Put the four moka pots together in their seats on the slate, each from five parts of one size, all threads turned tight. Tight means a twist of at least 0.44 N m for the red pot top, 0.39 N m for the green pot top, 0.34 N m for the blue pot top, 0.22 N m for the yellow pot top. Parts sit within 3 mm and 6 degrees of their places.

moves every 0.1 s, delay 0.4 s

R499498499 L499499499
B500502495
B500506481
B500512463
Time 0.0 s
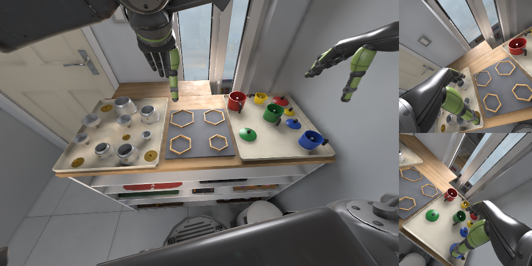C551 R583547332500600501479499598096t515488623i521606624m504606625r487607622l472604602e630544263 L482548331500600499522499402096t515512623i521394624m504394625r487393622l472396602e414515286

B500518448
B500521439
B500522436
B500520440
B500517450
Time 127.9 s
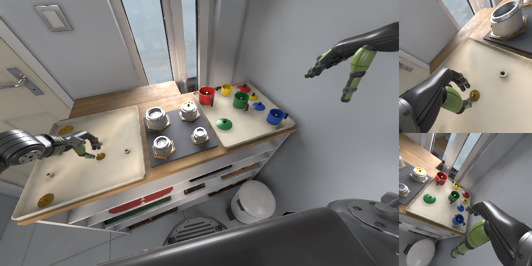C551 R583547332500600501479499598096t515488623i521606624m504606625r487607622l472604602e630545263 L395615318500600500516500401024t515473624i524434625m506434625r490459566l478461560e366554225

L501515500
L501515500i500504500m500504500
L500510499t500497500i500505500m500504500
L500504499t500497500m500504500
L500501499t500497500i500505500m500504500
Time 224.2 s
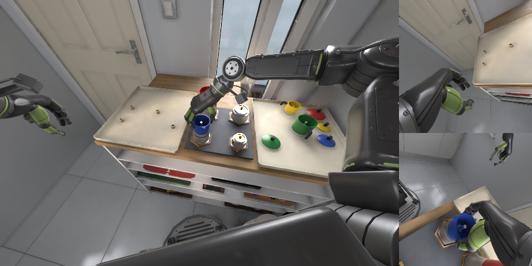C551 R502597343499600505401500484062t514509624i525585625m507586625r490543556l478542551e590529314 L396576316500600500538500407031t516476624i523431625m506430625r490460566l479461559e367546229

R503503500500519499500e483482494
R503503500500518500500e490492498
R503503501500518500500e496500502
R502503500500522499500e504513508
R502503501501532499500e508527516
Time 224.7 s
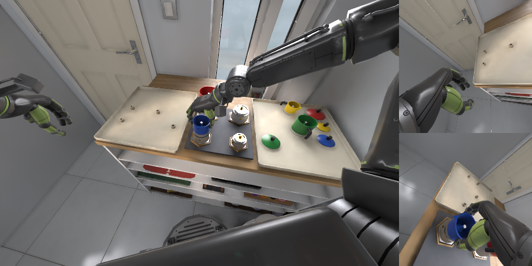C551 R502596343502600505410499543062t516508624i524585625m506586625r490543556l478542551e580505306 L396576316500600500538500407031t516476624i523431625m506430625r490460566l479461559e368546229

R502502501501542500500t500519499e502534521
R502502501501548500500e486529523
R502502501501551500500
R502502501501551500500
R502503501501552499500e451498511
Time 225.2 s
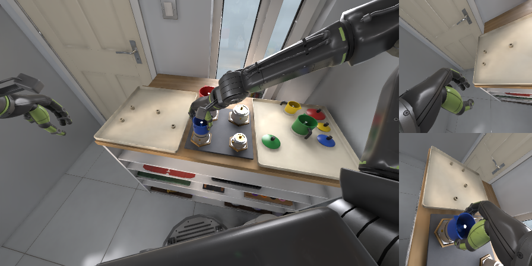C551 R502597343504600504432500573062t516509624i524585625m506586625r490543556l478542551e581510308 L396576316500600500538500407031t516476624i523431625m506430625r490460566l479461559e367546229

R503503501500551499500
R504503500501551499500e456505506
R504503500501552499500e459508505
R503503499500549499500e466511505
R503503499500540499500
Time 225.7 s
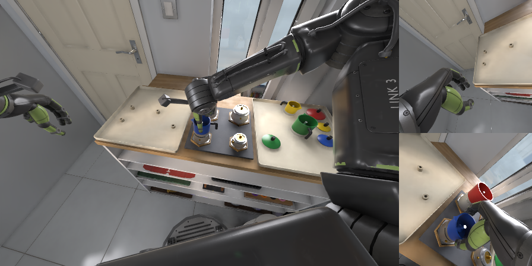C551 R501597344505600500517499599062t514508625i524585625m506586625r490543556l478542551e565516317 L396576316500600500538500407031t516476624i523431625m506430625r490460566l479461559e368546229

R503503499500528499500
R503502498500515499500t503519498i499492500
hold
hold
hold
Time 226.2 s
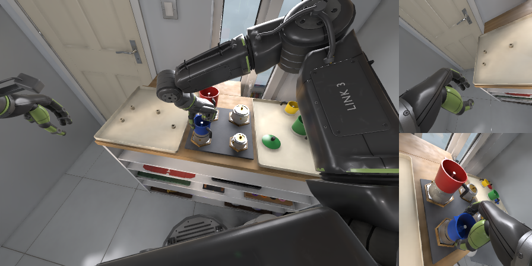C551 R502597344503600496586499550062t514508625i524585625m506586625r490543556l478542551e547520319 L396576316500600500538500407031t516476624i523431625m506430625r490460566l479461559e368546229

R502503499t501515499i499494499m500494499
R502503499500499500500t500505500i500498500m500498500
R502502499t500499500i500501500m500501500
Rt500497500i500503500m500503500
R502500499t500495500i500505500m500505500
R502496498t500489500i500511500m500510500r500499502l500499501
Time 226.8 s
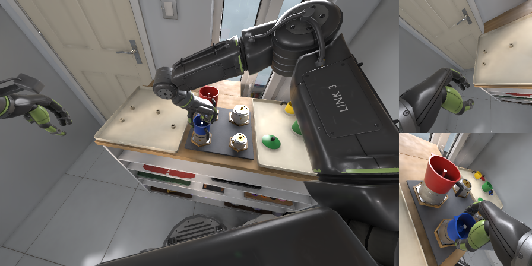C551 R502597344503600496592499539062t515508624i524585625m506586625r490543556l478542551e545521319 L396576316500600500538500407031t516476624i523431625m506430625r490460566l479461559e368546229

R502486497502496501500t500491500i500508500m500508500r500498506l501498505
R503478496504492503500t500495500r500499504l500499504
R503482497503487502500m500501500r500499503l500499503
R502490499501482501500t500501500r500500502l500500502e511489495
R501497500500474500500
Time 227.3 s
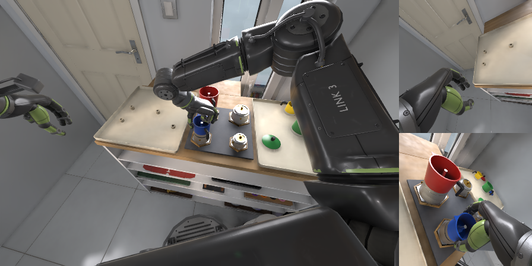C551 R502597344503600496592499540075t515502624i524592625m506592625r490543557l478541551e546521319 L396576316500600500538500407031t516476624i523431625m506430625r490460566l479461559e368546229

R501499500500466500500r500500502
R501499500500458501500r500500502l500500502
R501499500500453501500e540498494
R502499499500450500500r500500502
R501498499500450500500l501500501
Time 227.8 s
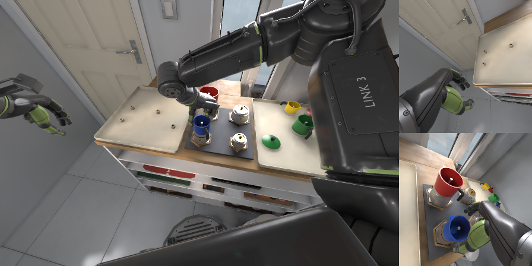C551 R503591343501600500576499565084t515497624i524596625m506597625r490541562l478540557e553514317 L396576316500600500538500407031t516476624i523431625m506430625r490460566l479461559e368546229

R501498500499450500500e548512491
R501500500499450500500r500499501
R501500500499455501500l500499501e536514490
R501500500499459501500
R501499500500461501500
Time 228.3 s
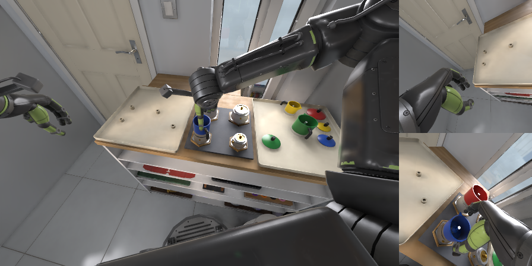C551 R502590343501600500499500600084t515497624i524596625m506597625r490541565l478540559e575515314 L396576316500600500538500407031t516476624i523431625m506430625r490460566l479461559e367546229

R501499499500463501500
R501499499500465500500
R500499499500465500500e506533508
R500500499499462500500e502547513
R502500499499459500500e494548515
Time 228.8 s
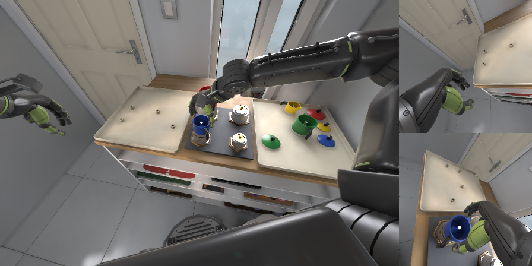C551 R502590343500600500425500567084t515497624i524596625m506597625r490540566l479539560e592523310 L396576316500600500538500407031t516476624i523431625m506430625r490460566l479461559e367546229

R501499499500459501500
R500500499500462501500
R500508498500471501500
R500518498500481500500
R501517499501489500500
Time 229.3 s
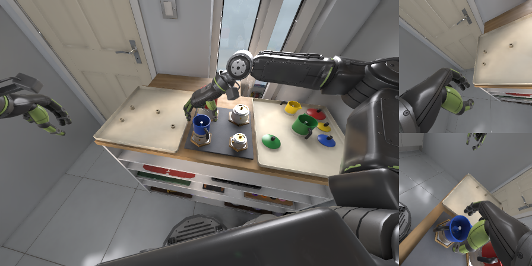C551 R502590343501600500400501505084t515497624i524596625m506597625r490540566l479539560e594541314 L396576316500600500538500407031t516476624i523431625m506430625r490460566l479461559e367546229

R501509499501495500500
R502503500
R501501499500500500500
hold
R501499499
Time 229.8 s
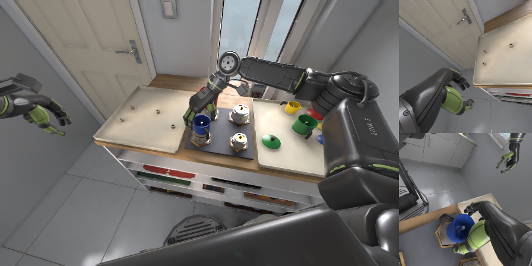C551 R502596343500600500409500459084t515497624i524596625m506597625r490540566l479539560e587550319 L396576316500600500538500407031t516476624i523431625m506430625r490460566l479461559e367546228

Rt500506500i500495500m500495500
R502498500500501500500t500513500i500487500m500488500
R501497501500502500500t500513500i500487500m500488500
R501497500t500512500i500488500m500488500
R501498500500502500500t500502500i499500500m500501500
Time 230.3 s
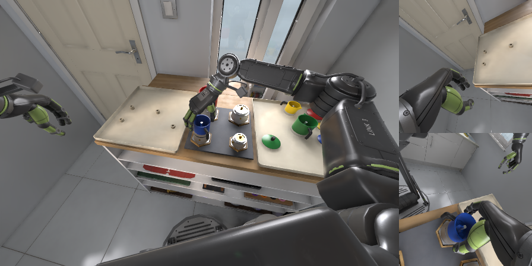C551 R502598343500600500409500458084t515497624i524596625m506596625r490540566l479539560e586550319 L396576316500600500538500407031t516476624i523431625m506430625r490460566l479461559e367546228

R501498500500510500500t500509500i499497500m500499499r500500498l500501498
R502499499501519500500t501517499i499494500m500496499r500500497l501500497
R502500499501530500500t501517499i499492500m500493499l501501497e519488489
R502500500500538500500t502518499i499489500m500490499r500500497l501501497
R502500500500541500500r500500497e514478489
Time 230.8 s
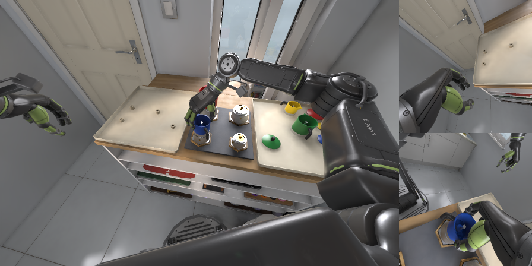C551 R502597344501600500408500462065t515506624i524586625m506587626r490540566l479539560e587550319 L396576316500600500538500407031t516476624i523431625m506430625r490460566l479461559e367546229

R501501500501539500500l500500498
R501501500501537500500r500500497l500500498
R502501500500538499500
R502500501500538499500t500519498r500501497l500501498e490485503
R502500501500537500500
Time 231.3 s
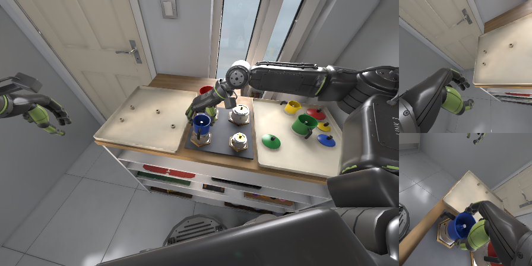C551 R502597344500600500402500522062t516509624i525586626m507586625r491540561l479540555e595543314 L396576316500600500538500407031t516476624i523431625m506430625r490460566l479461559e367546229

R502500501501540500500
R502501500501546500500r499501498l500501498e470492514
R502501500500551500500
R502501500500554499500e451491517
R502501500500556499500r500502499
